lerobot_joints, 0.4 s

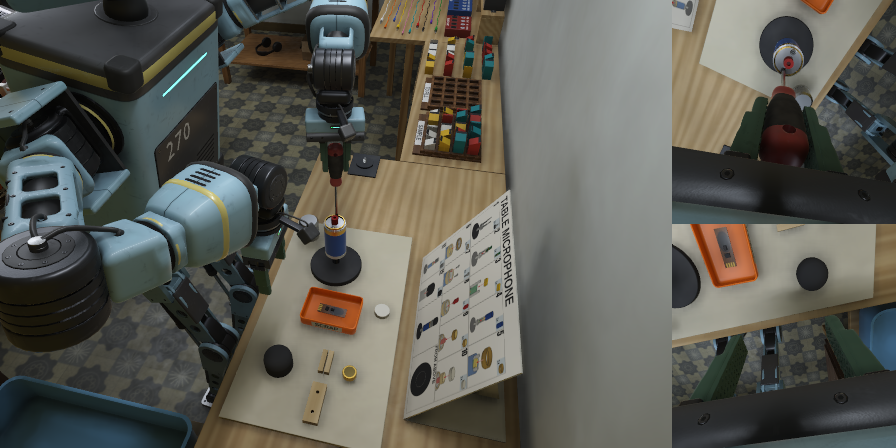R joints 118 52 -114 131 -89 76 -105, 334 -218 252, 0 -1 -100, 3 -100 1, 74. L joints 127 15 -111 104 -68 72 6, 394 25 321, -1 0 -100, -96 -27 1, 31. Torso joints 501. Base. Camera 582 -687 889, -18 68 -71, 97 24 -2
{"right_j1.pos": 118.2, "right_j2.pos": 52.3, "right_j3.pos": -113.8, "right_j4.pos": 131.4, "right_j5.pos": -89.4, "right_j6.pos": 76.3, "right_j7.pos": -104.6, "right_grip.pos": 68, "left_j1.pos": 127.0, "left_j2.pos": 15.2, "left_j3.pos": -111.1, "left_j4.pos": 104.0, "left_j5.pos": -68.1, "left_j6.pos": 71.8, "left_j7.pos": 6.4, "left_grip.pos": 29, "t1.pos": 501.0, "forward.pos": 0.0, "left.pos": 0.0, "turn_left.pos": 0.0}

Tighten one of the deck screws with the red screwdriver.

{"right_j1.pos": 118.0, "right_j2.pos": 52.2, "right_j3.pos": -113.9, "right_j4.pos": 131.2, "right_j5.pos": -89.5, "right_j6.pos": 76.2, "right_j7.pos": -104.8, "right_grip.pos": 68, "left_j1.pos": 122.3, "left_j2.pos": 16.9, "left_j3.pos": -106.1, "left_j4.pos": 104.8, "left_j5.pos": -73.3, "left_j6.pos": 75.6, "left_j7.pos": -43.7, "left_grip.pos": 0, "t1.pos": 501.6, "forward.pos": -0.1, "left.pos": -0.1, "turn_left.pos": 0.0}
